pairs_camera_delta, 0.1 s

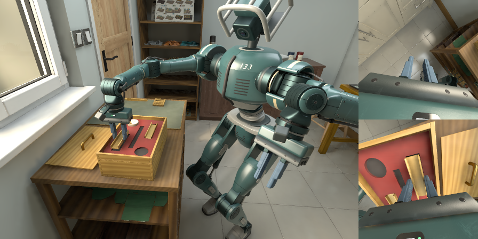R -241 66 804, -1 87 49, -99 -7 10, 31. L 213 145 488, -29 91 28, -56 -40 73, 26. Base. Camera 578, 1 -87 -49

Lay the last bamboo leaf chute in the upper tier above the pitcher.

R: position x=+0 y=+4 z=+2 rotation rx=+0.0 ry=+0.1 rz=+0.1 grip=-9 | L: position x=+0 y=+0 z=+0 | base forward=+0 left=+0 turn_left=+0.0
